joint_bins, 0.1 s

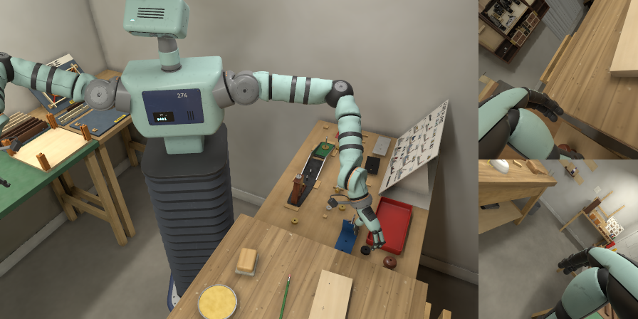R joints 30 114 -28 118 -121 73 -137, 397 -465 420, 0 0 -100, 87 -50 0, 81, tips 13 -10 103, 18 89 104, 3 90 105. L joints 19 90 -47 91 63 -46 81, 410 581 179, 0 -1 -100, -81 -59 1, 54, tips 12 -6 104, 20 -72 105, 6 -72 105. Torso joints 431. Base. Camera 1100 223 1081, -77 -1 -63, 2 100 -5

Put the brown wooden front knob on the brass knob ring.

128 128 128 128 128 128 128 255 128 128 128 128 128 128 128 128 128 128 120 127 108 128 131 128 172 128 128 128 128 128 128 128 128 128 128 128 128 128
